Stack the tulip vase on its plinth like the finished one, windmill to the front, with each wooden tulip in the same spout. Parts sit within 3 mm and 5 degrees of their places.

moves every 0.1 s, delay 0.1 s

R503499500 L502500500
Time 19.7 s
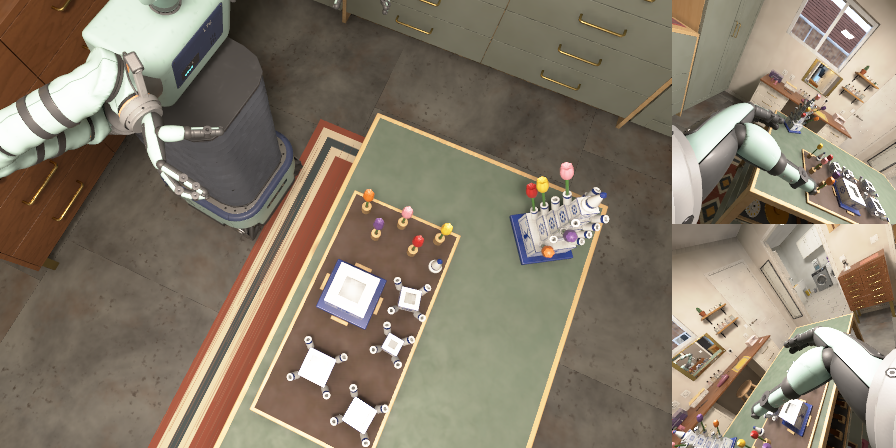C574 R450670324597519483482508402081t513490603i518589604m503590605e349682330 L510703424501522402400491497081t513510603i518411604m503411605e486703539

R502499501 B503498499
B506491499
B511482500
B516473500
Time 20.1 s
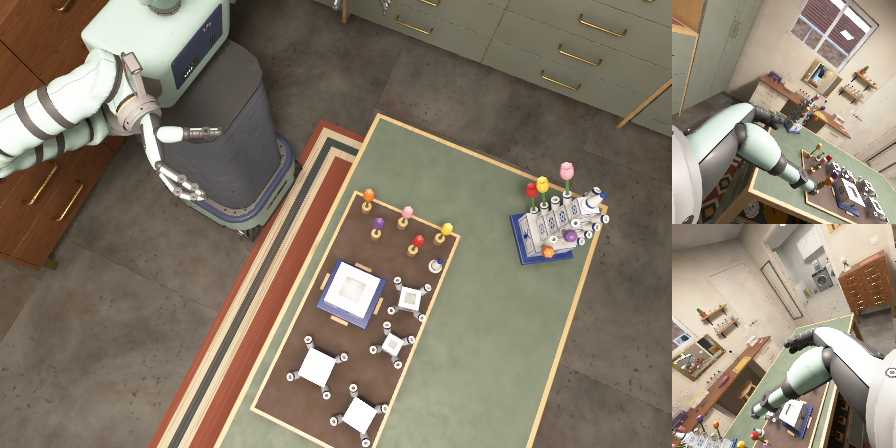C574 R449669319597518483482507402081t513490603i518589604m503590605e349682325 L509703419501521402400491498081t513510603i518411604m503411605e486702534

B520465499
B524457500
B527452501
B528448501
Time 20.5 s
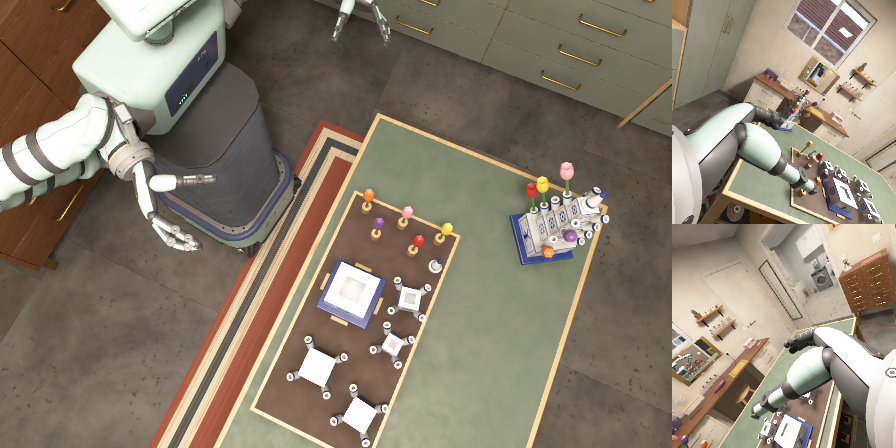C574 R449669298597519483481508402081t513490603i518589604m503590605e348681305 L510703399500522402400491498081t513510603i518411604m503411605e486702513

B531445501
B532442501
B532441500
B531443500
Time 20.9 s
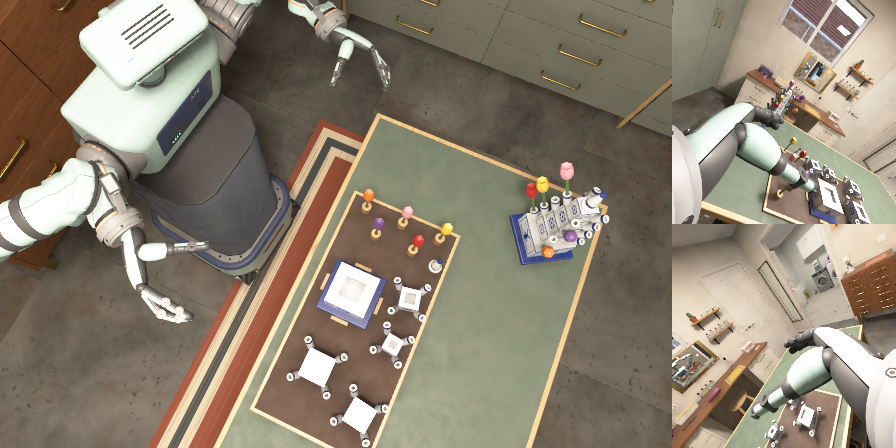C574 R449670269597519483481508402081t513490603i518589604m503590605e348682275 L509703370500522402400491498081t513510603i518411604m503411605e485700483

R502499502 B529446500
B527450500
B524455499
B521462499
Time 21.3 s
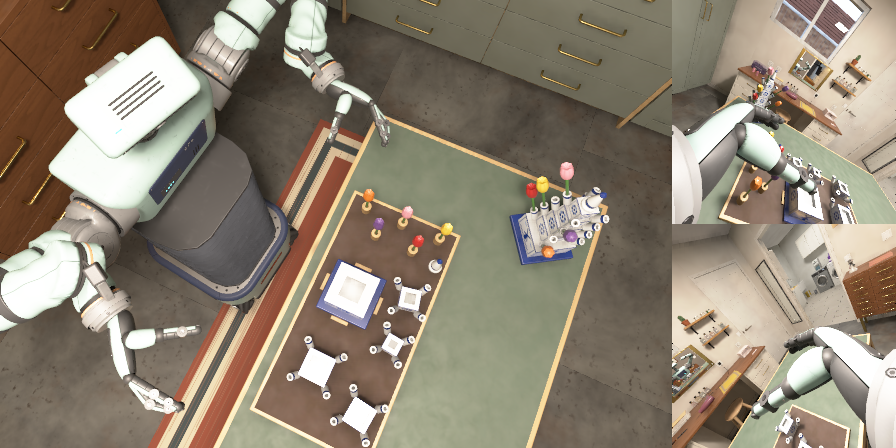C574 R447669244597519483481508402081t513490603i518589604m503590605e347682249 L507703345500522402400491498081t513510603i518411604m503411605e484700458

B517469500
B512477500
B507486500
hold
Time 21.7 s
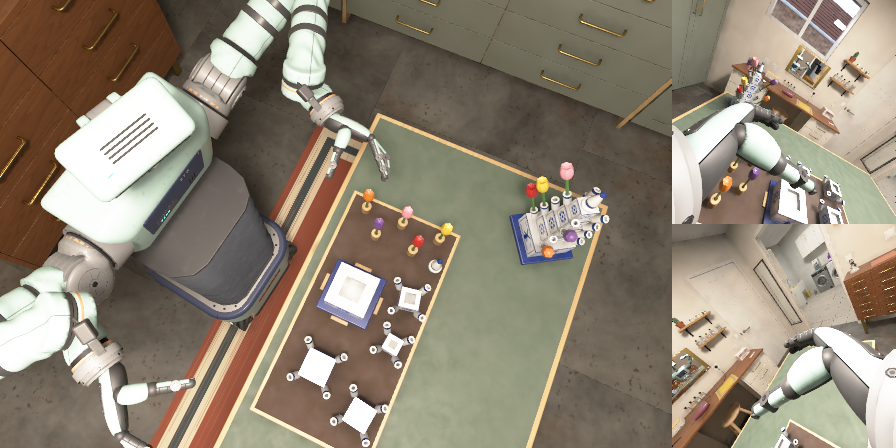C574 R447670231597519483481508402081t513490603i518589604m503590605e346681238 L507703332500522402400491498081t513510603i518411604m503411605e484701446

hold
hold
hold
hold
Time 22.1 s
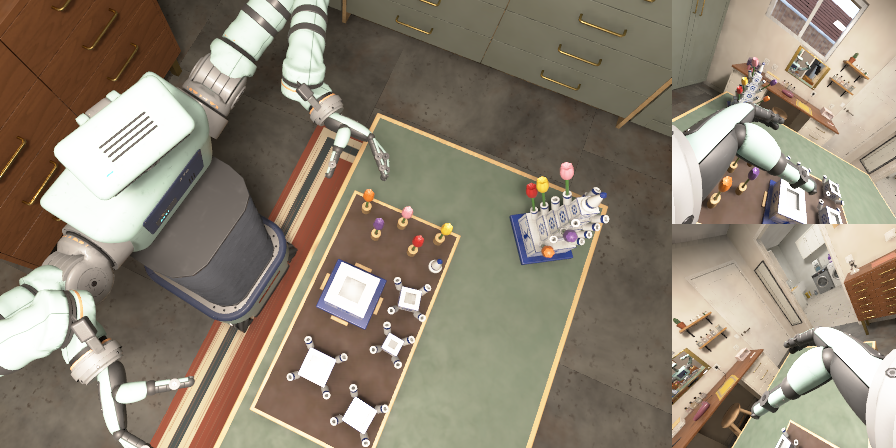C574 R447669233597519483481507402081t513490603i518589604m503590605e347682237 L507703333500522402400491498081t513510603i518411604m503411605e484700446

hold
hold
hold
hold
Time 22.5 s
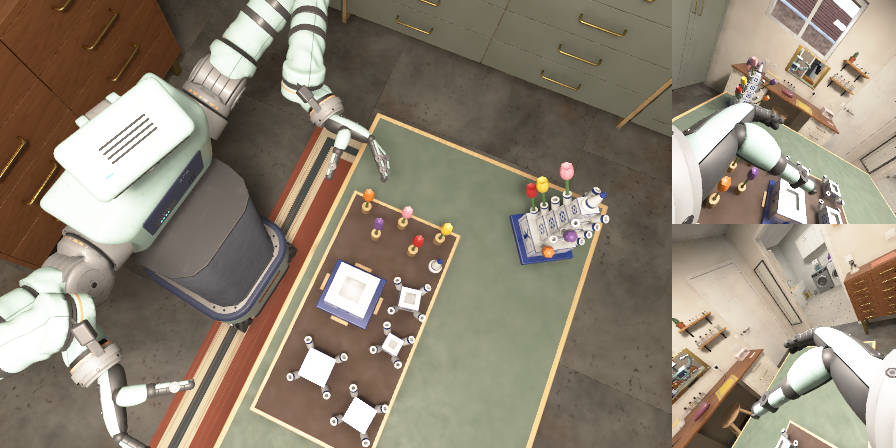C574 R447669232597519483481508402081t513490603i518589604m503590605e347682237 L507703333500522402400491498081t513510603i518411604m503411605e484700446

hold
hold
L501502498500500501500
L501502498499501503500
L501502497498502505500
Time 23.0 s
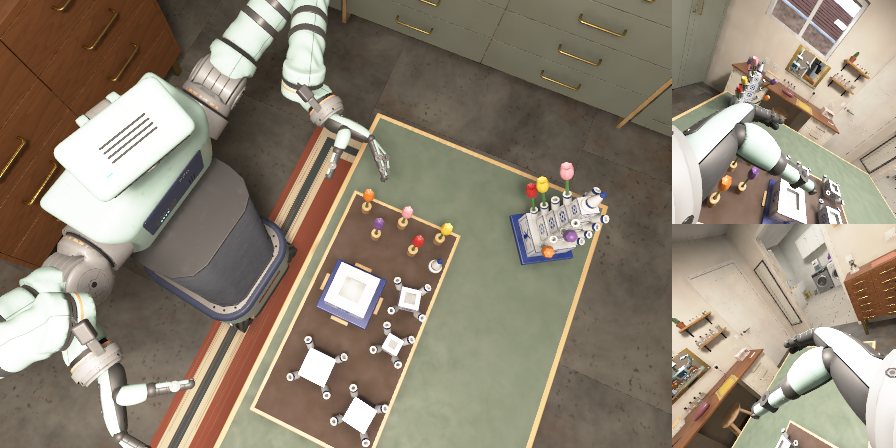C574 R447669232597519483481508402081t513490603i518589604m503590605e347682237 L507703333499521402401488499081t513510603i518411604m503411605e484701446

L500502497498503508500
L499501496496504511500
L499499495494505514500
L498497495493506517500
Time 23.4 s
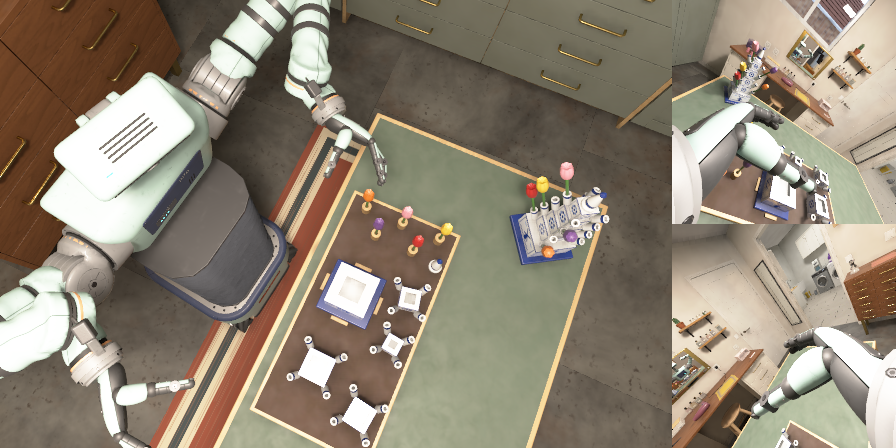C574 R447669232597519483481508402081t513490603i518589604m503590605e347682237 L506702331489512401405470507081t513510603i518411604m503411605e484701446

L497493495491507519500e501513505
L496489495489507521500e502514505
L496484494486508523500e503515504
L498478495483509525500e503515504
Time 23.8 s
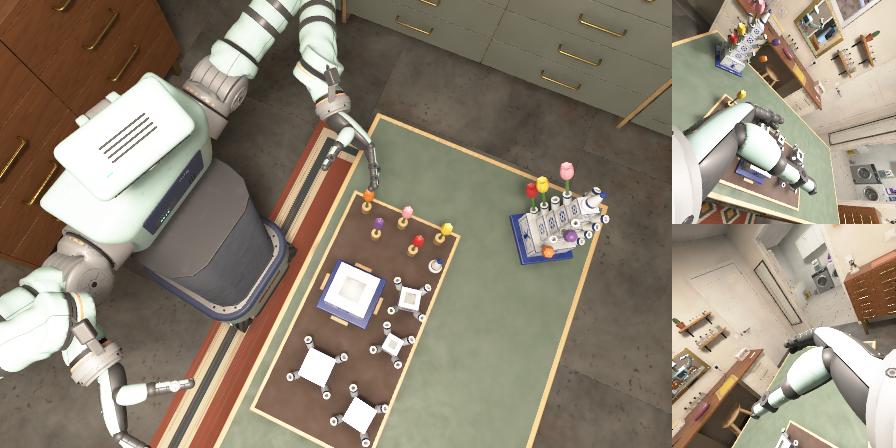C574 R447669232597519483481508402081t513490603i518589604m503590605e347682237 L503695330478488403421444525081t513510603i518411604m503411605e484704447

L501471497480509527500e504516503
L506464499477508528500e505514502
L512459501474508530500e507514500
L519455505471507532500e510517498
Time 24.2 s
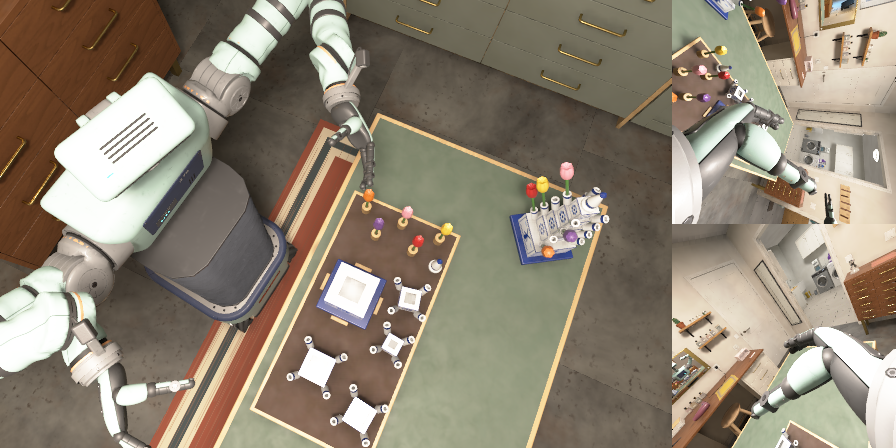C574 R447669232597519483481508402081t513490603i518589604m503590605e347681237 L505679331480450416449432552081t513510603i518411604m503410605e486706446

L528453511469506533500e511519497
L538452516467505534500e510515496
L548456521467502535500e507508496
L555463524467499536500e506503495
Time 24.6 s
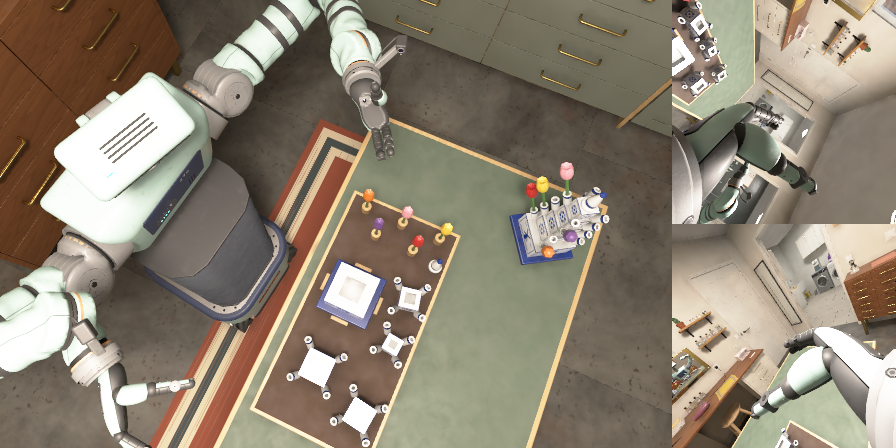C574 R447669232597519483481508402081t513490603i518589604m503590605e347682237 L520658341511414450486449585081t513510603i518411604m503410605e493714443

L561474525468497538500e506502495
L566487525471495541500e507501493
Re496503499 L566502522475495542500e506499493
Re496504500 L563515516479495543500e506497493
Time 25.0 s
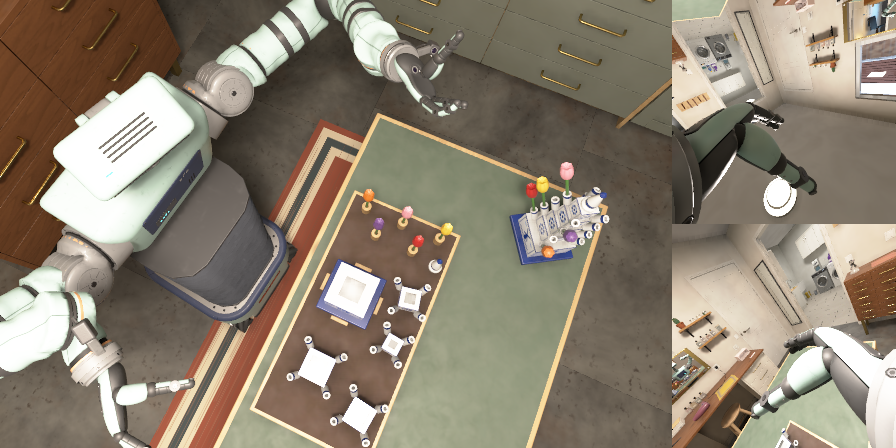C574 R447669232597519483481508402081t513490603i518589604m503590605e346681237 L552653354569428493501491600081t513510603i518411604m503410605e498716438

Re495505500 L557527509483495544500e506495491
L548536501487496544500e506492492
Re497504498 L537541494492497543500e505489491
L524544489496499541500e504486492
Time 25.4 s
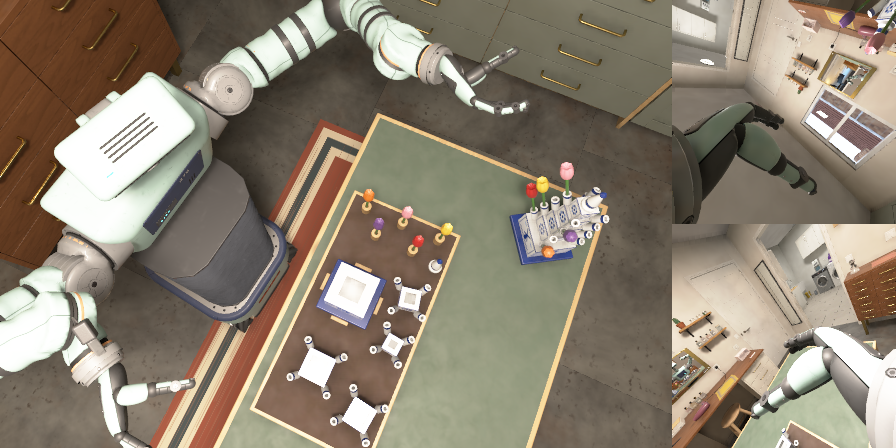C574 R447669232597519483481508402081t513490603i518589604m503590605e346681238 L571670354599484505496507600081t513510603i518411604m503410605e504715431

L513545485499501539500e503486493
L504541483501503537500e503484492
Re496505499 L498538483502504536500e502485491
Re496506499 L494531485502504534500e502484491
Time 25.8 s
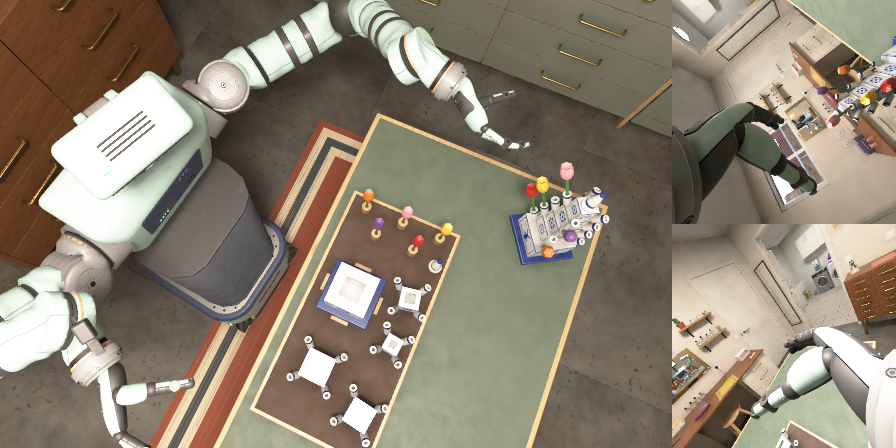C574 R447669232597519483481508402081t513490603i518589604m503590605e346681238 L572687348595532502497504600081t513510603i518411604m503410605e507711424

Re497505500 L492524489501503533500e501483492
L490517493501502530500e499483493
L489512495501501527500e498483494
L488507496500501524500e497484496
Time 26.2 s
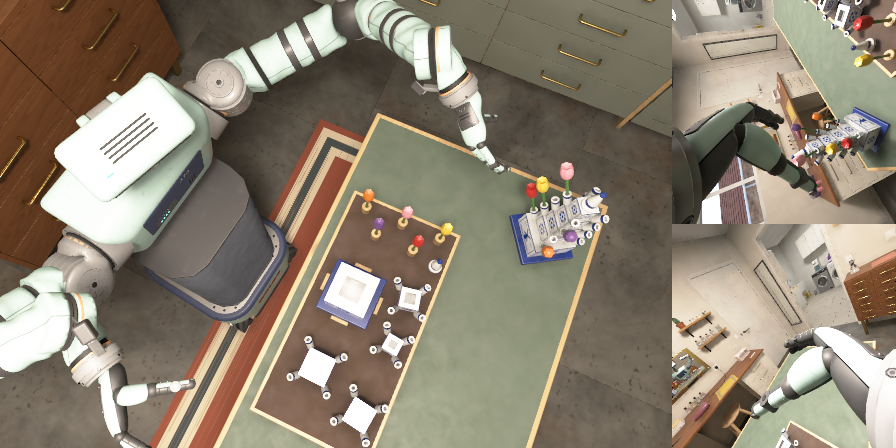C574 R447669232597519483481508402081t513490603i518589604m503590605e346681238 L567697344571570500499501600081t513510603i518411604m503410605e509705418

L488503496500501521500e497484496
L490501496501501517500e497487497
L491499497501502513500e496488500
L493498498500502510500e496491502
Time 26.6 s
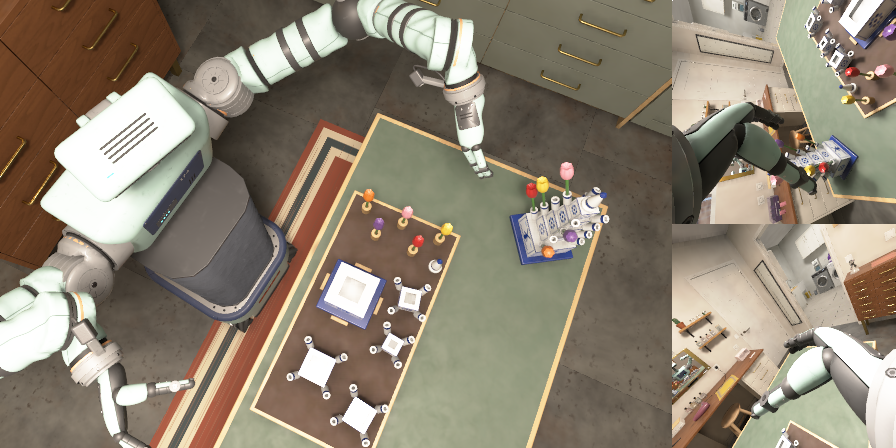C574 R447669232597519483481508402081t513490603i518589604m503590605e346681238 L560697343549587499501500600081t513510603i518411604m503410605e509700414

L495498499500501507500e496494504
L498500499500500504500e496496506
hold
hold
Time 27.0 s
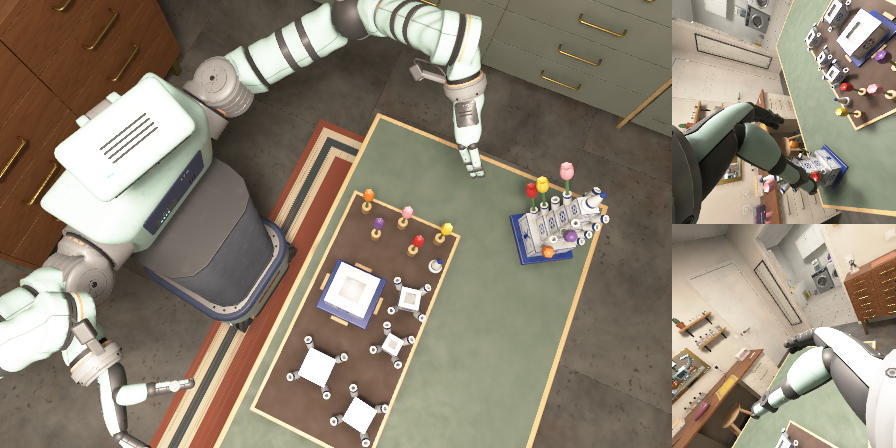C574 R447669232597519483481508402081t513490603i518589604m503590605e346681238 L559697343544590499501500600081t513510603i518411604m503410605e509698412

hold
hold
L502501498
L503502498
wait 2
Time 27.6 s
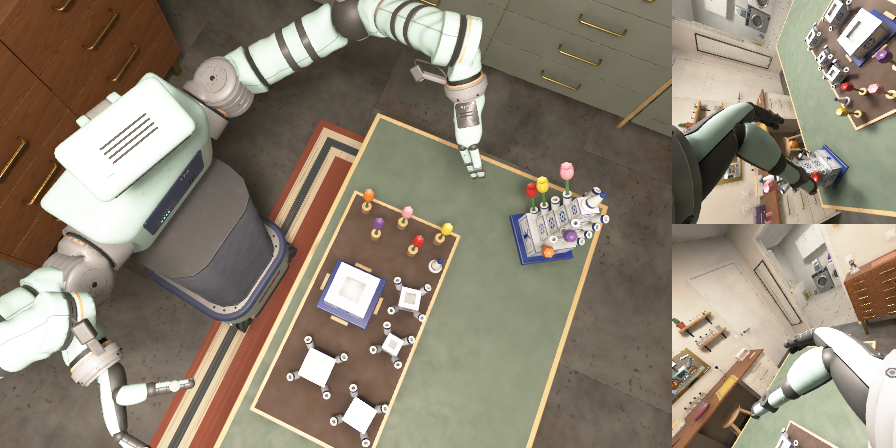C574 R447669232597519483481508402081t513490603i518589604m503590605e346681238 L559697343544590499501500600081t513510603i518411604m503410605e509698412

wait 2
R503502500501499500500
R505505501503497501500
R507508502506495502500
R509510505508493502500e497507496
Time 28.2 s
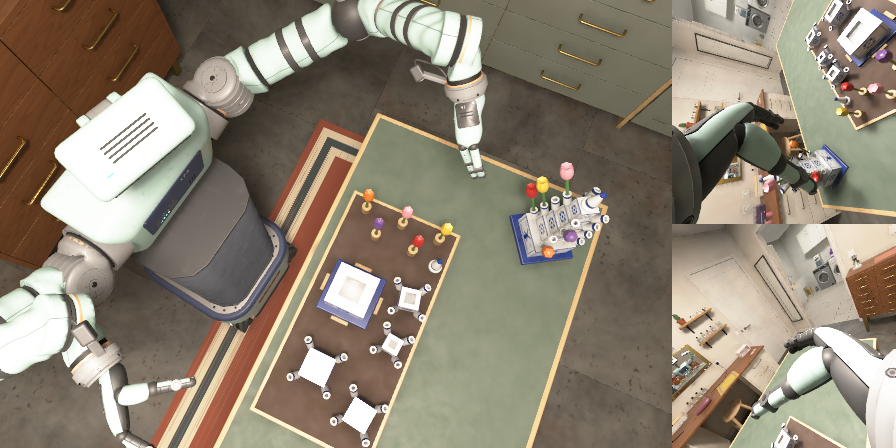C574 R448671233597521488485512402081t513490603i518589604m503590605e347683236 L559697343544590499501500600081t513510603i518411604m503410605e509698412

R511512508511490502500e496508496
R512513512514488501500e497511493
R513513516517485501500e498512491
R514511520519482500500e499513490
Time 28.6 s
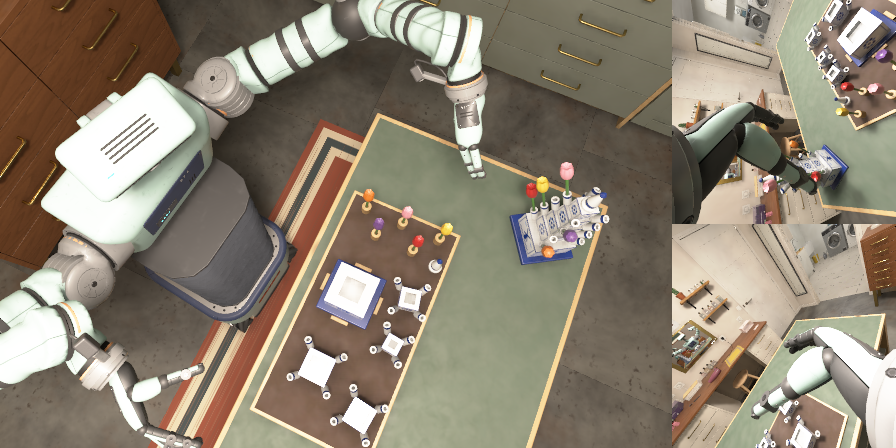C574 R453677240596522515506535407081t513490603i518589604m503590605e346685234 L559697343544590499501500600081t513510603i518411604m503410605e509698412

R514508525522480498500e500515488
R513504530525478497500e502517487
R512496534528476495500e504516487
R511488535531476492500e505516488
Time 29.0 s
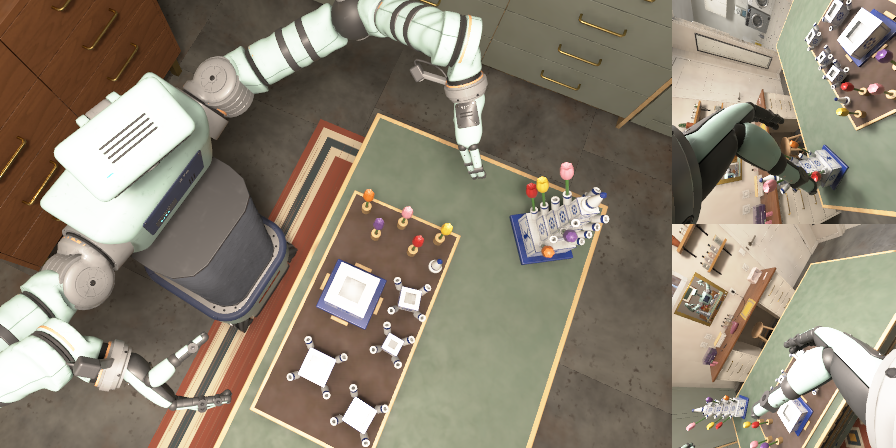C574 R456676255586502551537566435081t513490603i518589604m503590605e347690230 L559697343544590499501500600081t513510603i518411604m503410605e509698412

R507478534534476490500e506516487
R508485523545478495500e521535472
R503462521541477488500e527534471
R500444518538479483500e522518484
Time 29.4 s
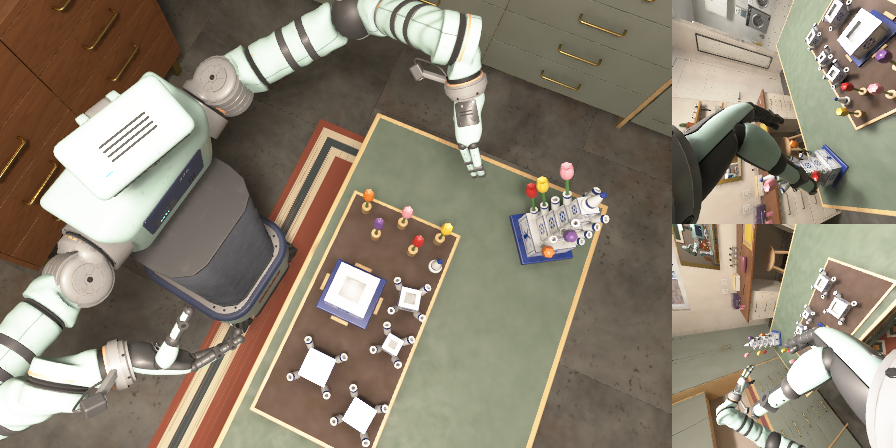C574 R456665266566461564559580489081t513490603i518589604m503590605e355702221 L559697343544590499501500600081t513510603i518411604m503410605e509698412

R500444503543483486500e513508493
R503451488548486490500e512510493
R507457475549489494500e514510493
R514467464550492499500e516508494
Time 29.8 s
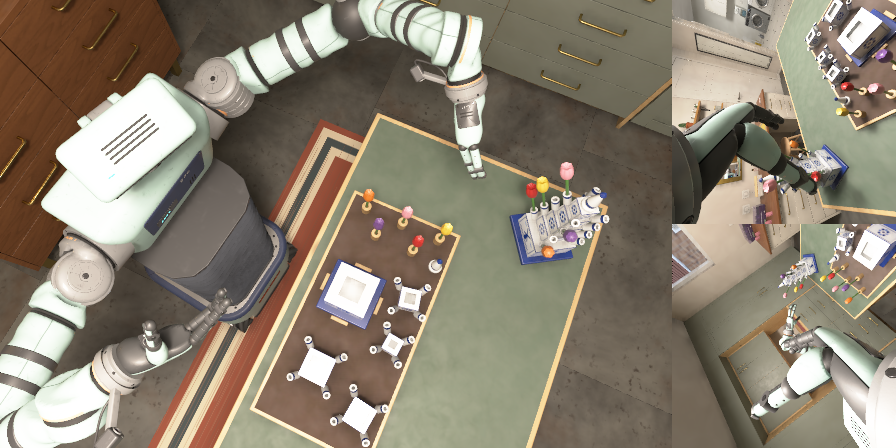C574 R456640259544414525564550558081t513490603i518589604m503590605e364707216 L559697343544590499501500600081t513510603i518411604m503410605e509698412

R523480457550494504500e519509494
R532493456548496509500e519507495
R539507461545496515500e522506496
R543521469541496520500e521504496
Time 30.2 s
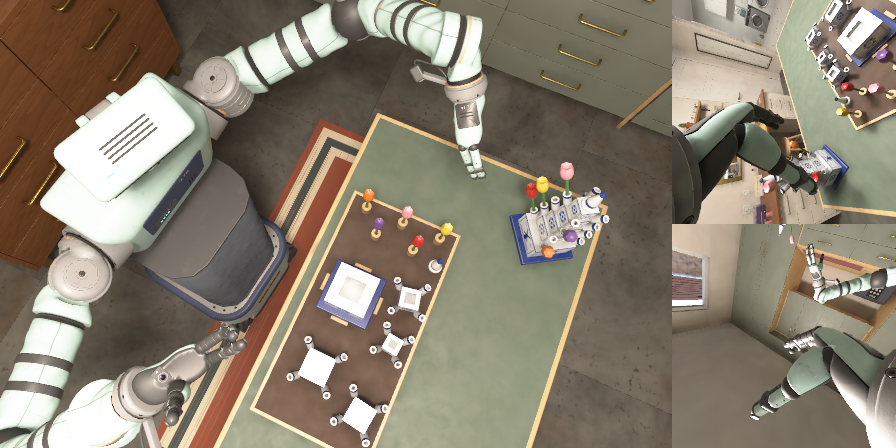C574 R468638242556421475555513583081t513490603i518589604m503590605e376711214 L559697343544590499501500600081t513510603i518411604m503410605e509699412

R546534479537496525500e520500499
R545542490533495528500e520499500
R542552500528494531500e520499501
R540569505524494536500e516500501
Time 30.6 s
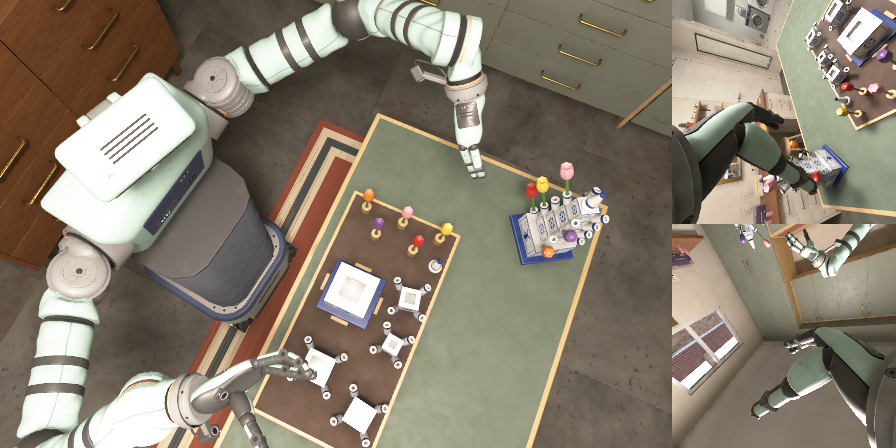C574 R491661238585477452547490588081t513490603i518589604m503590605e388712213 L559697343545590499501500600081t513510603i518411604m503410605e509698412

R536587507522494540500e512501501
R526596509519495541500e509502501
R513595512517495540500
R502591512516495538500
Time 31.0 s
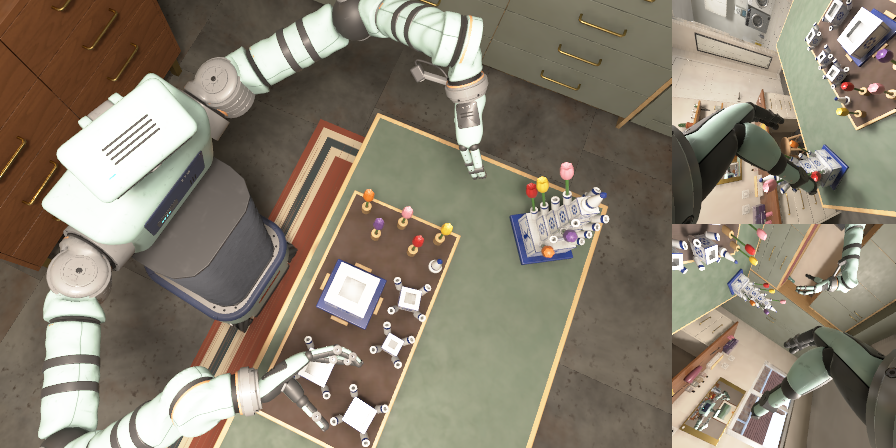C574 R500704244582542461545494589081t513490603i518589604m503590605e394715214 L559697343544590499501500600081t513510603i518411604m503410605e509698412

R493586509514496537500
R487578507513498534500e497503499
R484567506512498530500e496501499
R483552505510498524500e495501499
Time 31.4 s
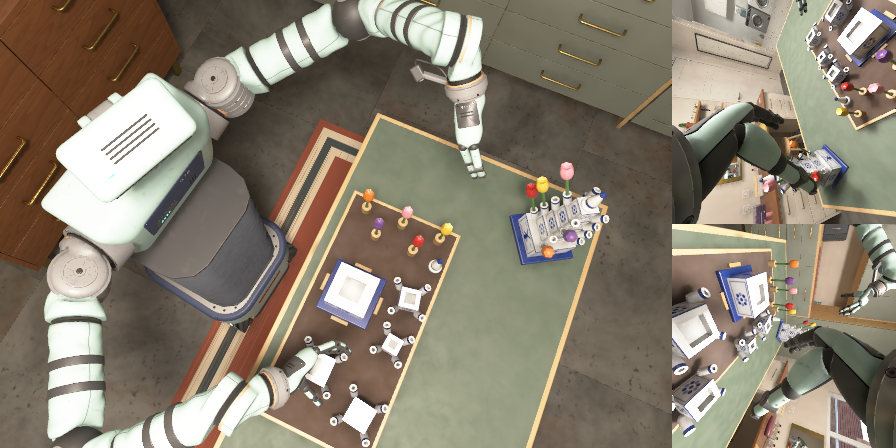C574 R493735247557578474544498590081t513490603i518589604m503590605e396718214 L559697343544590499501500600081t513510603i518411604m503410605e509699412

R484539504507499519500
R488527503505499514500
R493517502503500509500
R498508500 L502501499
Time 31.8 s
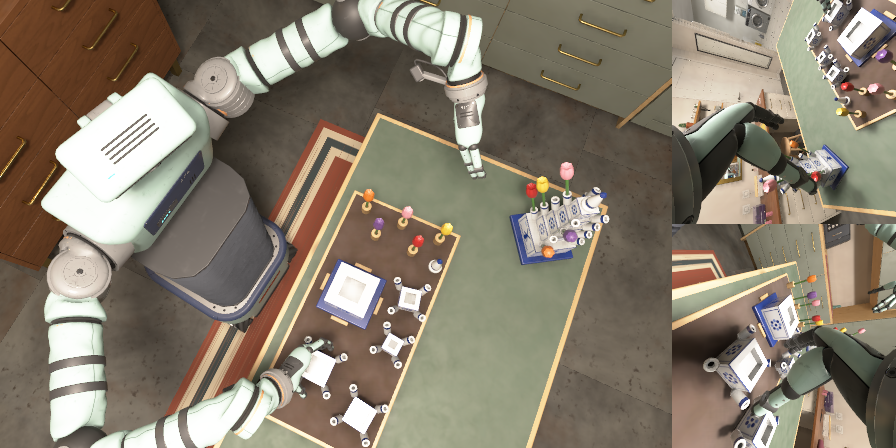C574 R487748250538591481543500590081t513490603i518589604m503590605e396720214 L559697343544590499501500600081t513510603i518411604m503410605e509698413

hold
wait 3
R502501499
R503502498
hold
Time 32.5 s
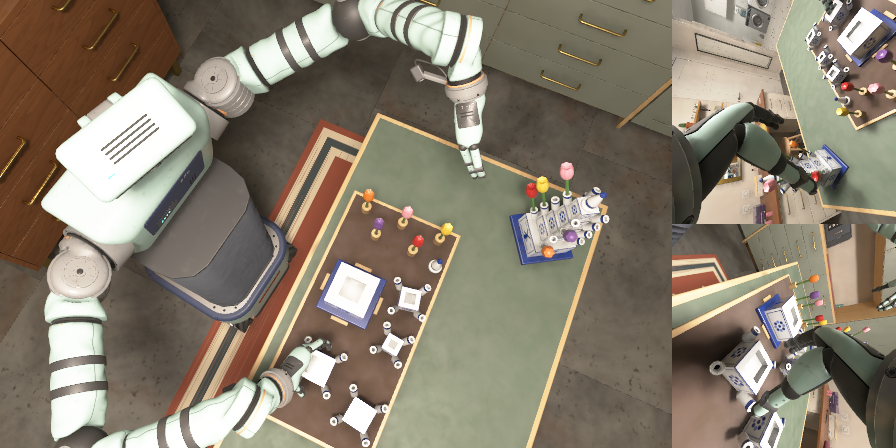C574 R487748249538591481543500590081t513490603i518589604m503590605e396720214 L559697343544590499501500600081t513510603i518411604m503410605e509698412

hold
R502509500501499500500t500501500i500499500m500499500
R502518501t500506501i500494501m500493500
R502524501t500507501i500493501m500499500
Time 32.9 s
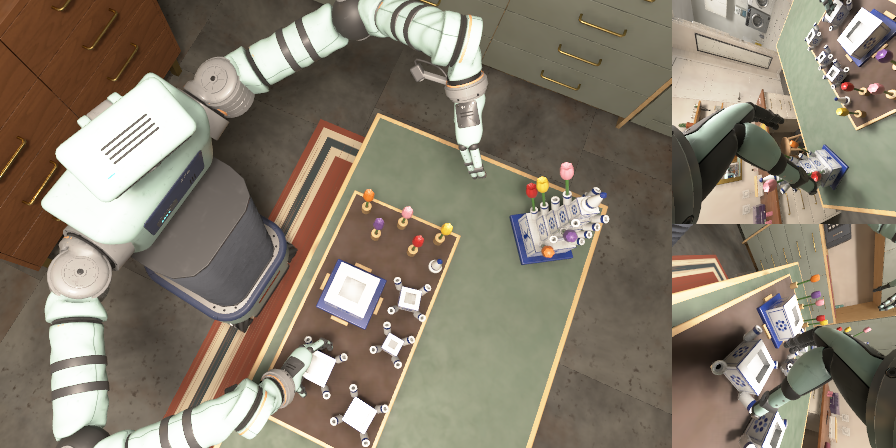C574 R487752250538591482543500591081t513491604i518587605m503588605e397722214 L559697343544590499501500600081t513510603i518411604m503410605e509698412

R502526501t500513503i500491502m500493500
R502522500t500503500i500498500m500498500
R501516499t500503500i500497500m500495500
R501509499i500499500m500499500
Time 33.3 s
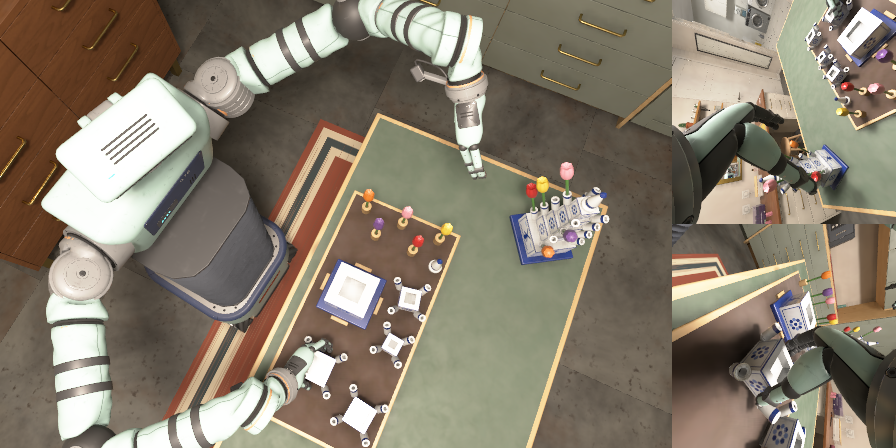C574 R488761250538591482542500591070t513499605i518580606m503583605e396727214 L559697343544590499501500600081t513510603i518411604m503410605e509698412

Rt500519501i500488501m500492500
Rt500500499i500500499m500498500
Rt500506500i500497500m500497500
Rt500491499i500504499m500501500
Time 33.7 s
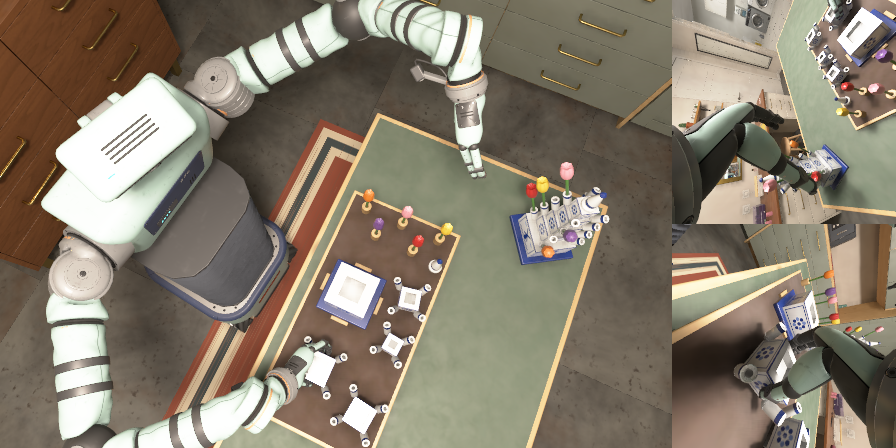C574 R488762250538591482542500591060t513505605i518576606m504579605e396727214 L559697343544590499501500600081t513510603i518411604m503410605e509698412

Rt500494500
hold
Rt500498499
hold
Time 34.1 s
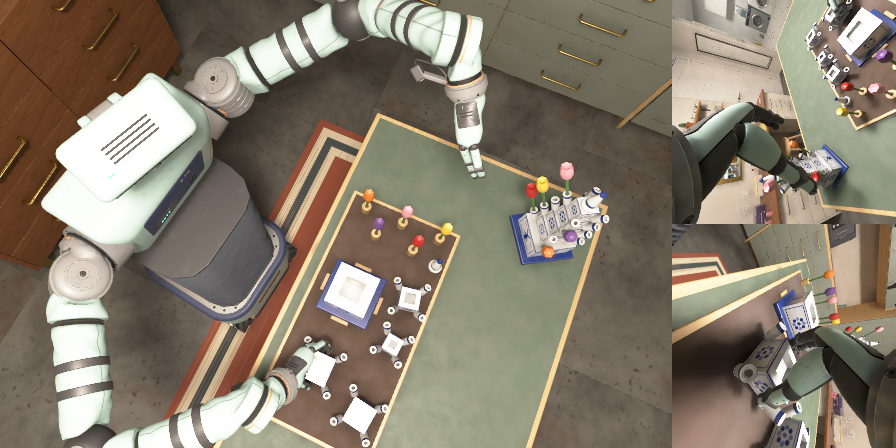C574 R488762250538591482542500591067t513500605i518579605m504579605e396727214 L559697343544590499501500600081t513510603i518411604m503410605e509698412

hold
Rt500501500i500498500m500498500
Rt500506500i500495500m500493500
Ri500494500m500490500
Rt500506500i500494500m500495500
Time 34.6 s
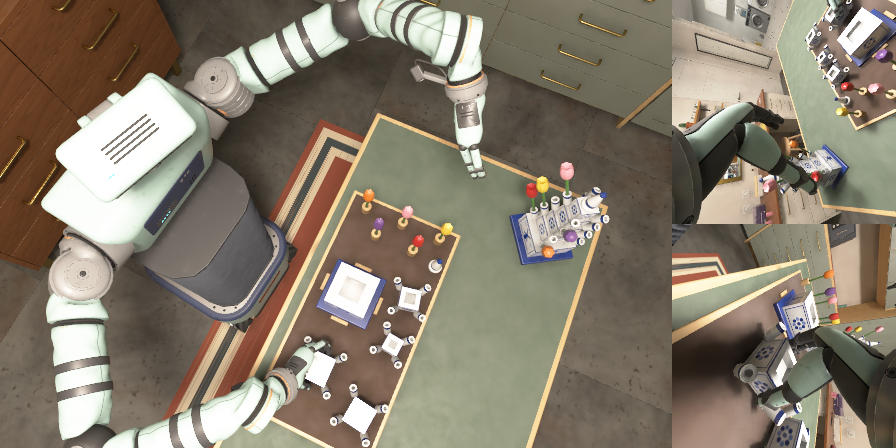C574 R488761250538591482542500591059t513504604i518575605m504574605e396727214 L559697343544590499501500600081t513510603i518411604m503410605e509698412

Rt500505500i500494500m500502500
Rt500503500i500499500m500499499
Rt500509500i500495500m500496499
Rt501515499i500491500m500493499
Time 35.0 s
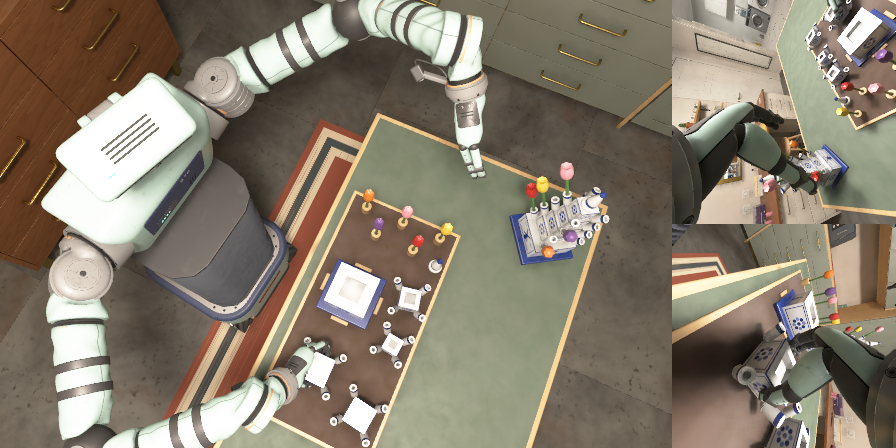C574 R488762250538591482542500591055t513506604i518573605m504574605e396727214 L559697343544590499501500600081t513510603i518411604m503410605e509698412

Rt501518499i499488500
R501495499i499488499m500493499
R502486500
R504477504t501517498i500488499
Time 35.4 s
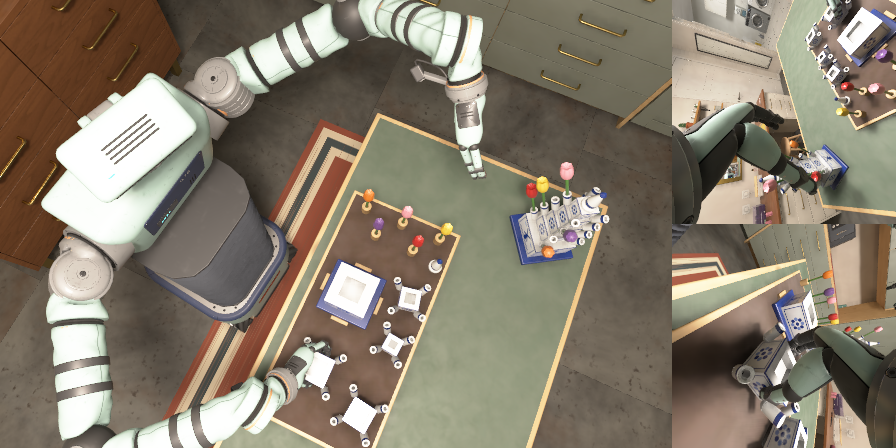C574 R488759250538591483543500590053t513507605i517572605m503572605e397726214 L559697343544590499501500600081t513510603i518411604m503410605e509698412

R506471510t501518498
R511473522e513480504
R518478534
R522483542
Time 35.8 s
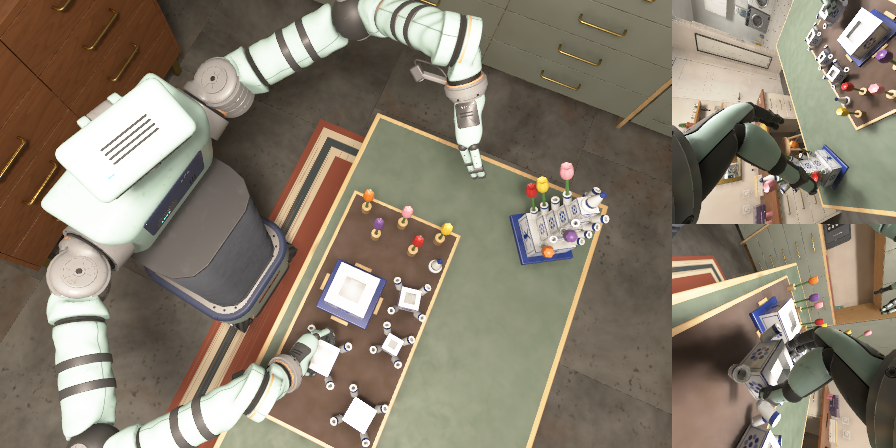C574 R492747260538591482543500590053t513506605i518572605m503572605e405719216 L559697343544590499501500600081t513510603i518411604m503410605e509698412

R523487545500499500500
R522489544
R520490542
R518492536
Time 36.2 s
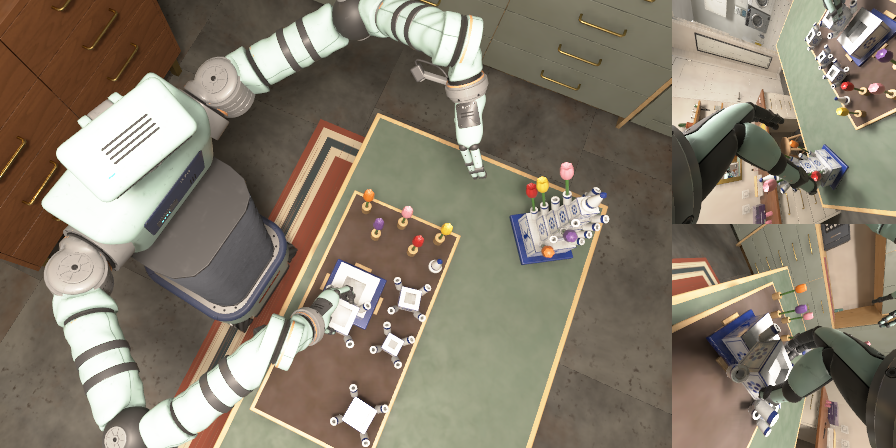C574 R502742280538591482542500591053t513506605i518572605m503572605e421715224 L559697343544590499501500600081t513510603i518411604m503410605e509698412

R515495530
R510502519501499499500
R505509508
R502509501
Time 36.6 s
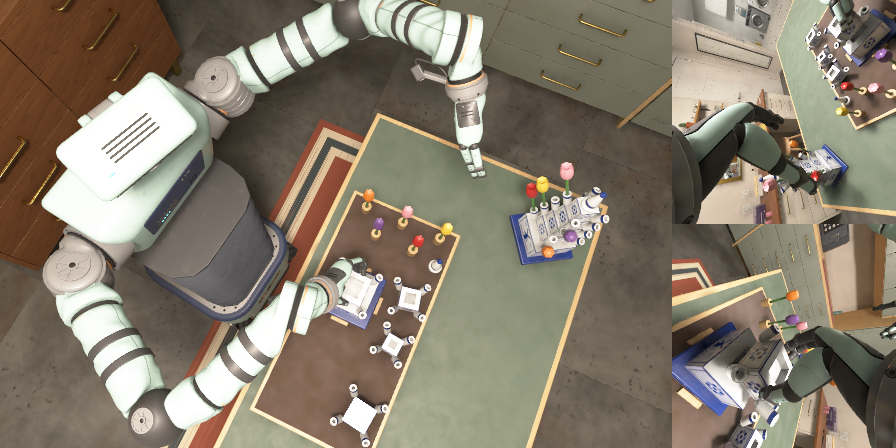C574 R506743290538591483541500591053t513506605i518572605m503572605e428715229 L559697343544590499501500600081t513510603i518411604m503410605e509698412

hold
hold
Rt499518498m500494500
hold
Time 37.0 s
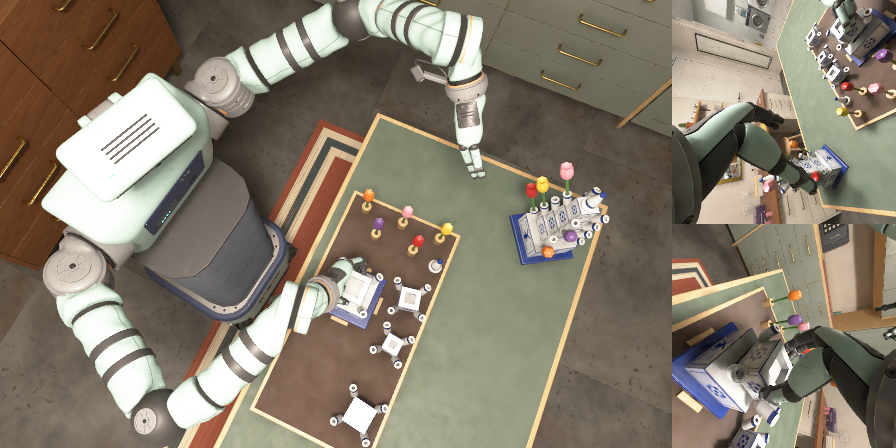C574 R506743290539591483541499591053t513506605i518572605m503572605e428716229 L559697343544590499501500600081t513510603i518411604m503410605e509698412

R501500499
R502500500
R502501500
R501504499
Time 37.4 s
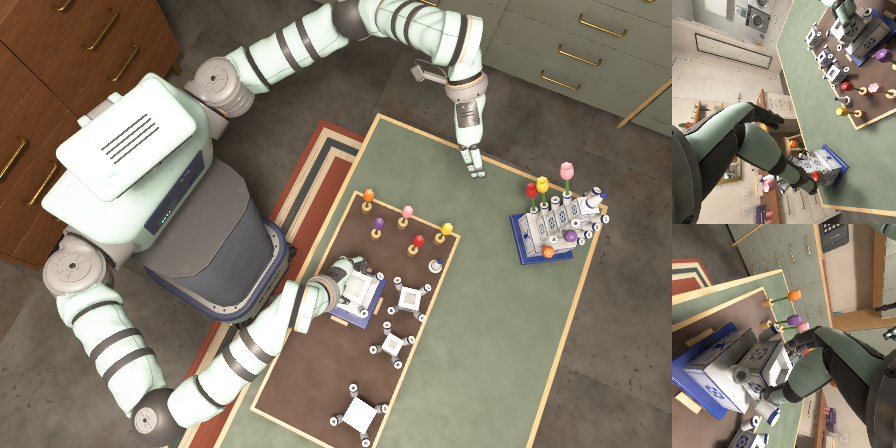C574 R506743290539591483541499591053t512507604i518572605m503573605e428716229 L559697343544590499501500600081t513510603i518411604m503410605e509698412

R501506499
R501506499
R501505499
R501505499
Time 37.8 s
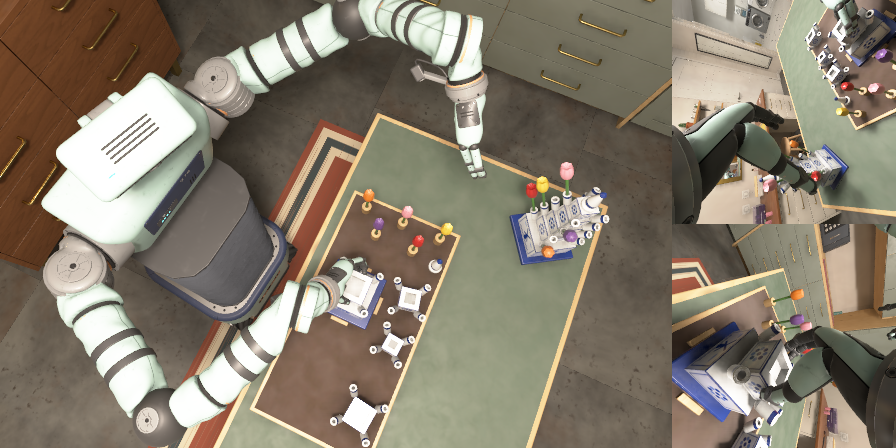C574 R506745290539591483541499591053t512507604i518572605m503573605e428717229 L559697343544590499501500600081t513510603i518411604m503410605e509698412

R500505499
R500505498
R501504498
hold
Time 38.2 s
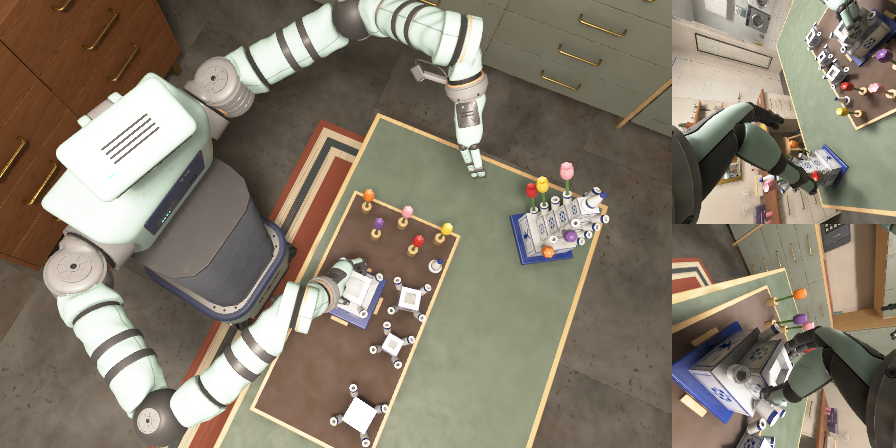C574 R506747290539591483541499591053t512507604i518572605m503573605e428718229 L559697343544590499501500600081t513510603i518411604m503410605e509698412

hold
hold
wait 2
R501502498t501518498
hold
